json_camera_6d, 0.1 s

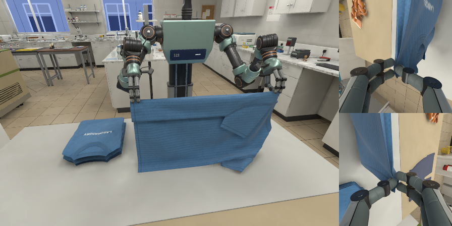R -138 -53 672, 9 99 -14, 10 -15 -98, 0, tips 0 -6 142, 12 8 145, -12 8 145. L 478 -100 743, 9 99 -13, -10 14 98, 0, tips 0 8 143, 12 -10 145, -12 -9 145. Base. Camera 1412, -1 -88 -48
{"right": {"position": [-0.138, -0.053, 0.672], "rotation": [0.990, -0.075, 0.116, 0.104, -0.146, -0.984], "gripper": 0.000, "thumb": [0.000, -0.006, 0.142], "index": [0.012, 0.008, 0.145], "middle": [-0.012, 0.008, 0.145]}, "left": {"position": [0.478, -0.100, 0.743], "rotation": [-0.990, 0.079, -0.113, -0.100, 0.144, 0.984], "gripper": 0.000, "thumb": [0.000, 0.008, 0.143], "index": [0.012, -0.010, 0.145], "middle": [-0.012, -0.009, 0.145]}, "base": [0.000, 0.000, 0.000]}

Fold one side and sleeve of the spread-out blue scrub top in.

{"right": {"position": [-0.141, -0.043, 0.701], "rotation": [0.991, -0.077, 0.113, 0.104, -0.120, -0.987], "gripper": 0.000, "thumb": [0.000, 0.010, 0.134], "index": [0.012, -0.005, 0.139], "middle": [-0.012, -0.005, 0.139]}, "left": {"position": [0.475, -0.090, 0.773], "rotation": [-0.991, 0.077, -0.114, -0.104, 0.119, 0.987], "gripper": 0.000, "thumb": [0.000, -0.009, 0.134], "index": [0.012, 0.005, 0.139], "middle": [-0.012, 0.006, 0.139]}, "base": [0.000, 0.000, 0.000]}
